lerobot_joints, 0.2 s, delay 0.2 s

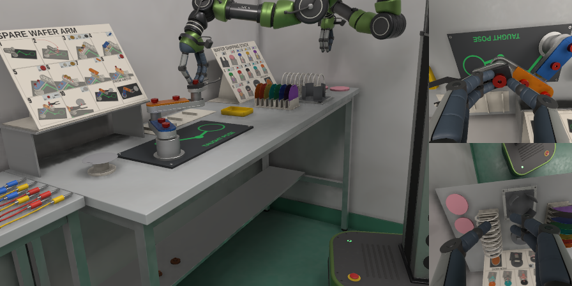R joints 40 -14 131 -38 -99 -121, 263 -462 230, 0 0 -100, 37 93 0, 31, tips 0 -25 145, 12 24 146, -12 24 147. L joints -2 34 65 -34 -80 -118, 703 257 209, 0 -1 -100, 50 86 -1, 21, tips 0 20 144, 12 -19 147, -12 -18 147. Torso joints 816. Base. Camera 299 1546 403, 25 -92 -30, -97 -24 -6
{"right_j1.pos": 40.4, "right_j2.pos": -13.6, "right_j3.pos": 130.9, "right_j4.pos": -37.9, "right_j5.pos": -99.5, "right_j6.pos": -121.3, "right_grip.pos": 25, "right_thumb_x.pos": 0.0, "right_thumb_y.pos": -24.8, "right_thumb_z.pos": 145.0, "right_index_x.pos": 11.5, "right_index_y.pos": 23.8, "right_index_z.pos": 146.5, "right_middle_x.pos": -11.5, "right_middle_y.pos": 23.8, "right_middle_z.pos": 146.6, "left_j1.pos": -2.1, "left_j2.pos": 34.2, "left_j3.pos": 65.4, "left_j4.pos": -34.4, "left_j5.pos": -80.1, "left_j6.pos": -117.9, "left_grip.pos": 17, "left_thumb_x.pos": 0.0, "left_thumb_y.pos": 19.8, "left_thumb_z.pos": 144.5, "left_index_x.pos": 11.5, "left_index_y.pos": -19.0, "left_index_z.pos": 147.2, "left_middle_x.pos": -11.5, "left_middle_y.pos": -17.8, "left_middle_z.pos": 147.0, "t1.pos": 815.9, "forward.pos": 0.0, "left.pos": 0.0, "turn_left.pos": 0.0}

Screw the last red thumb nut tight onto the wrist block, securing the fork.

{"right_j1.pos": 40.5, "right_j2.pos": -13.7, "right_j3.pos": 130.9, "right_j4.pos": -37.8, "right_j5.pos": -99.5, "right_j6.pos": -121.3, "right_grip.pos": 25, "right_thumb_x.pos": 0.0, "right_thumb_y.pos": -24.9, "right_thumb_z.pos": 145.0, "right_index_x.pos": 11.5, "right_index_y.pos": 24.1, "right_index_z.pos": 146.9, "right_middle_x.pos": -11.5, "right_middle_y.pos": 23.6, "right_middle_z.pos": 146.9, "left_j1.pos": -2.3, "left_j2.pos": 49.4, "left_j3.pos": 37.8, "left_j4.pos": -36.3, "left_j5.pos": -104.3, "left_j6.pos": -67.2, "left_grip.pos": 16, "left_thumb_x.pos": 0.0, "left_thumb_y.pos": 18.7, "left_thumb_z.pos": 144.5, "left_index_x.pos": 11.5, "left_index_y.pos": -20.0, "left_index_z.pos": 147.2, "left_middle_x.pos": -11.5, "left_middle_y.pos": -17.9, "left_middle_z.pos": 146.9, "t1.pos": 815.9, "forward.pos": 0.0, "left.pos": 0.0, "turn_left.pos": 0.0}
